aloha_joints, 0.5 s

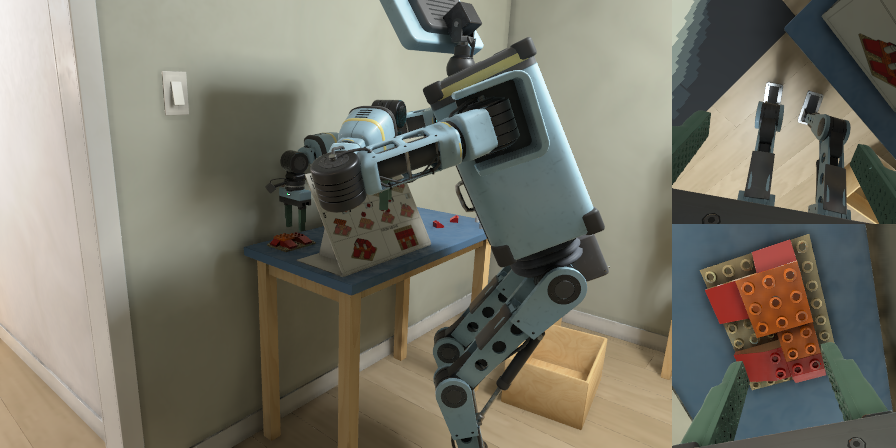R joints 104 29 -97 72 84 -75 -8, 594 -204 63, 0 0 -100, 78 -62 0, 58. L joints 95 28 -67 143 88 -112 110, 280 108 228, 0 0 -100, 0 -100 0, 110. Torso joints 411. Base. Camera 193 1333 492, 17 -95 -26, -99 -17 1
[1.652, 0.492, -1.174, 2.494, 1.533, -1.957, 1.928, 1.00, 1.818, 0.506, -1.690, 1.248, 1.458, -1.305, -0.132, 0.53, 0.411, 0.000, 0.000, 0.000]

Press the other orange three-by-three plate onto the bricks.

[1.652, 0.492, -1.174, 2.494, 1.534, -1.957, 1.928, 1.00, 1.807, 0.929, -1.744, 1.717, 1.374, -1.242, 0.136, 0.59, 0.411, 0.000, 0.000, 0.000]
